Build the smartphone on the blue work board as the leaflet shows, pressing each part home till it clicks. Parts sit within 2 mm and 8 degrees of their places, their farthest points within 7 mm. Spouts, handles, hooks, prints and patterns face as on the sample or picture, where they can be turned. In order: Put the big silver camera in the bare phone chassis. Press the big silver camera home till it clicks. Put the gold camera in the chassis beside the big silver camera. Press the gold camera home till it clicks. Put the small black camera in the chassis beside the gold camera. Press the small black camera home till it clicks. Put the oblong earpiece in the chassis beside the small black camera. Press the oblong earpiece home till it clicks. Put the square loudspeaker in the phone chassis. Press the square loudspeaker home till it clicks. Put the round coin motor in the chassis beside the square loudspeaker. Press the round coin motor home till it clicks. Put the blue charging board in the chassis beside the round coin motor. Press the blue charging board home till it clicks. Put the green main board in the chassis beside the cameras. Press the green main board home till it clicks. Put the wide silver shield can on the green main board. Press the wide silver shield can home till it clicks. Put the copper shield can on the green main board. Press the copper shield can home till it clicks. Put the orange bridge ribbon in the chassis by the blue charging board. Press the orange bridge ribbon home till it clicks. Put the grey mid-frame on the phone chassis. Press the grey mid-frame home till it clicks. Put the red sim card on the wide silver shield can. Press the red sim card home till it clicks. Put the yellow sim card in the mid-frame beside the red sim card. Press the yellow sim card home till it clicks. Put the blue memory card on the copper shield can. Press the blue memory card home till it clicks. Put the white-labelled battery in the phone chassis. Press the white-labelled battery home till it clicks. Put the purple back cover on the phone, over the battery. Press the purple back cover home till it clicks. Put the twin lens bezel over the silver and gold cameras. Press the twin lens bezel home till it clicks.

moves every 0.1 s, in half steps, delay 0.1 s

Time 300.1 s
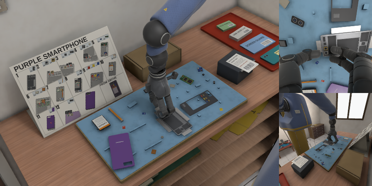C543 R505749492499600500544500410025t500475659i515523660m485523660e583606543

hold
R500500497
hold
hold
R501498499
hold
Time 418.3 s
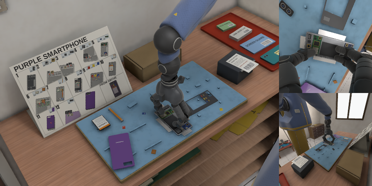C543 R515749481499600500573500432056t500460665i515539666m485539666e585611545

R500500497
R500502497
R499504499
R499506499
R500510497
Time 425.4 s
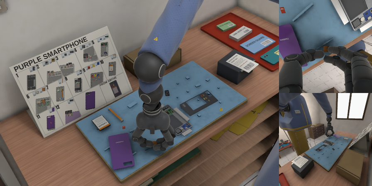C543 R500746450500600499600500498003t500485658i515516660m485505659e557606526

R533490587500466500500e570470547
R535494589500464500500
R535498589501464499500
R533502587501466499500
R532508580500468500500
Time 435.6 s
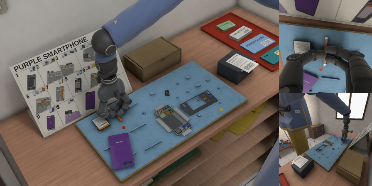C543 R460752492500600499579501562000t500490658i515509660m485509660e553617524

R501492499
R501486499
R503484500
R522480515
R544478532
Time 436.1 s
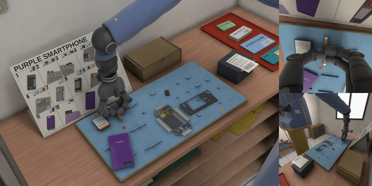C543 R462749493500600499579501562000t500490658i515509660m485509660e556614526

R568480548
R583486559e572480550
R588490563
R586490562
R586494562500502497500
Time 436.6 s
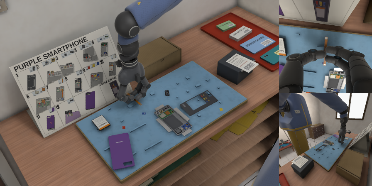C543 R484746510499600499579501562000t500490658i515509660m485509660e577608540

R586496562
R586496562
R588496563e587492536
R588498563e585494532
R588500560e584496528
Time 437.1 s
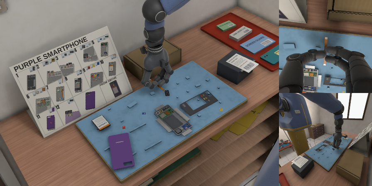C543 R509745528500600499579501561000t500490658i515509660m485509660e602606551

R586502562e584498525
R588502563e584500522
R586504562e584502519
R586508562e584506516
R579510557e584526516
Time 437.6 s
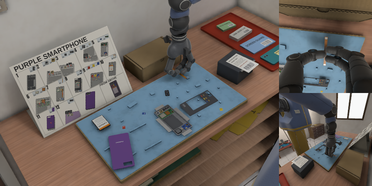C543 R530747545500600499579501561000t500490658i515509660m485509660e622605556

R571512551e584542516
R551516537
R531516521
R511508506
hold
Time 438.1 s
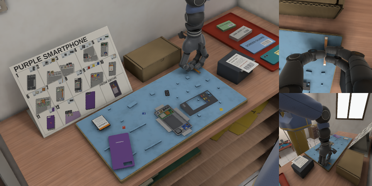C543 R545752556500600499579501561000t500490658i515509660m485509660e640611560

hold
hold
R501504499
R500512497
hold
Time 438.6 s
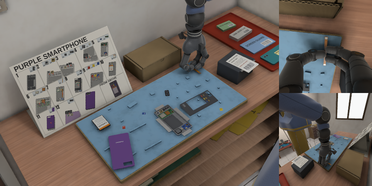C543 R545753556500600499579500561000t500490658i515509660m485509660e639612560

R500500497
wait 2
Rt500501499
Rt500501500i500499500m500499500
Rt500499500i500501500m500501500
Rt500498500i500503500m500503500
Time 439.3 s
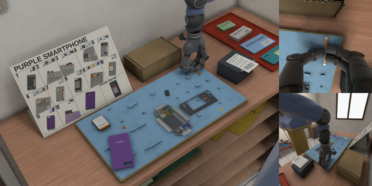C543 R545754556500600499579500561000t500490658i515509660m485509660e639613560

Rt500496500i500504500m500504500
Rt500495500i500505500m500505500
Rt500486500i500512500m500512500
Rt500476501i500519500m500519500
Rt500473499i500519500m500518500
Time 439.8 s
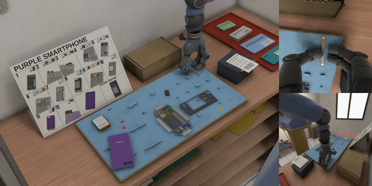C543 R545754556500600499579500561024t500475659i515521660m485522660e639613560

Rt500478499
Rt500486499
Rt500493500
Rt500499501
Rt500503502
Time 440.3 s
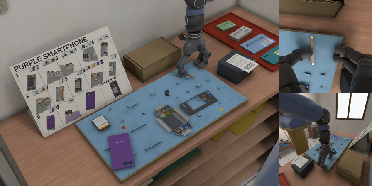C543 R545754556500600499579500561059t500452658i515534660m485533660e639613560

Rt500506502
Rt500507502
Rt500507501
R500498497t500507501
Rt500506501
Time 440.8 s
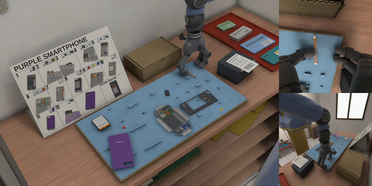C543 R545753556500600499579501561050t500461660i515534660m485533660e640612560

R500496497t500502507i500506510m500507510
R500492497500498500500t500493518i500511517m500512517
R501490499t500487519i500510515m500511515
R503498497t500488513i500510511m500511511
R503506497t500486507i500508506m500508506
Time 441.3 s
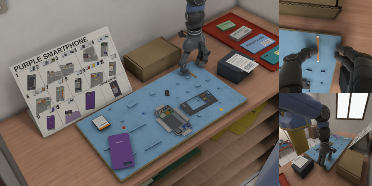C543 R545749556499600499579501562055t500466675i515543676m485543676e641610559

R500506497t500482503i500506503m500506503
R500506497t500482501m500501500
R500504494t500486497i500499498m500498498
R500500494t500491497
R500496494t500496497i500499499
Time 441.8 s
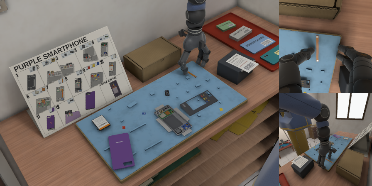C543 R545749556499600498579502562074t500451675i515547678m485546677e641611559

Rt500501499i500498499
Rt500503500
Rt500503501
R499490499
R499482499
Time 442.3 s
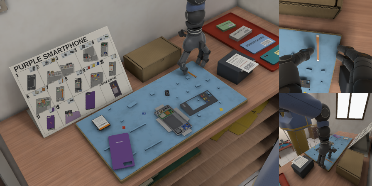C543 R545748556500600499579501562071t500452675i515545677m485546677e641610559

R500474497
R500472497
R500482497
hold
hold
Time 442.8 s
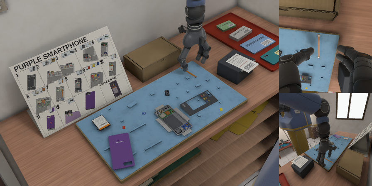C543 R545744556500600499579501562071t500453675i515545677m485546677e642608559

hold
R500498497t500505493i500494491m500494491
R497500494t500510488i500488483m500488483
R493502493t500512485i500489485m500489485
R490502490t500510490i500490492m500490492
R490502490i500490498m500490498
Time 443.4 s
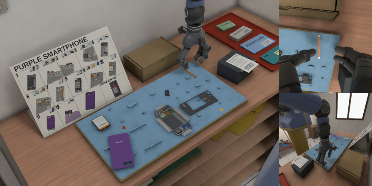C543 R544745555500600499579501562047t500464662i515533661m485533661e640608559

R490502490t500503498i500487499m500488499
R490502490t500502499i500488500m500487499
R490502490t500505500i500495500m500494500
R490502490500498500500t500510500i500495500m500495500
R492502491t500512500m500497500
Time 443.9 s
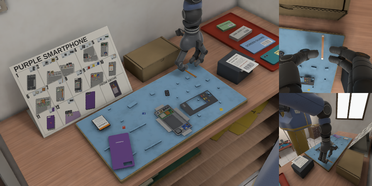C543 R541746553500600499578501562025t500472659i515519660m485519660e637609559

R493504493t500503498i500495498m500496498
R494504494t500501500i500499500m500499500e492502500
R496504496t500501499i500498499m500498499
R496502496t500508497i500494498m500494498
R499504496t500501500i500500501m500499500
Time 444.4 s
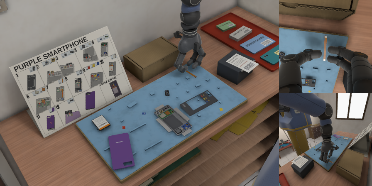C543 R540748552500600499578501563013t500479658i515515659m485515659e635609559

R499504496t500505498i500497499m500497499
R500502497t500499503i500504502m500504502
R500500497t500500502
hold
hold
